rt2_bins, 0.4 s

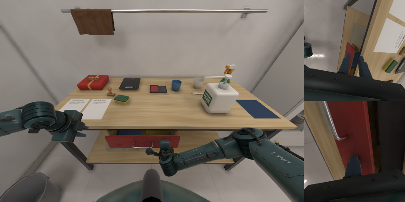R 443 -65 628, 78 1 -62, 62 0 79, 0. L 396 312 821, 40 1 -92, 92 0 40, 24. Base. Head 0 38. Camera 115 0 1216, 79 0 -62, 0 -100 0

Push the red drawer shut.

0 131 128 128 128 128 128 255 128 128 128 128 128 128 199 128 128 128 128 128
